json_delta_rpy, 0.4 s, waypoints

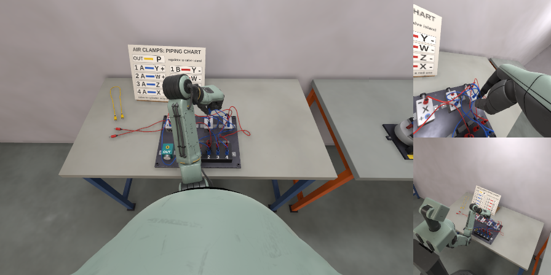R 638 -9 229, 10 -4 -99, 61 -79 9, 0, tips 21 44 149, 21 71 151, 9 55 76, -13 52 67. Base. Head 0 56. Camera 101 0 811, 56 0 -83, 0 -100 0

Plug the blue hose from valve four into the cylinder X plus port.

{"arm": {"position": {"x": 7.1, "y": 49.4, "z": -32.5}, "rotation": {"roll": 12.0, "pitch": -9.4, "yaw": -4.0}, "thumb": {"thumb_x": 0.9, "thumb_y": 12.1, "thumb_z": -4.0}, "index": {"index_x": 1.3, "index_y": -12.8, "index_z": -3.9}, "middle": {"middle_x": 0.0, "middle_y": 0.0, "middle_z": 0.2}, "ring": {"ring_x": 0.0, "ring_y": 0.1, "ring_z": 0.0}}}
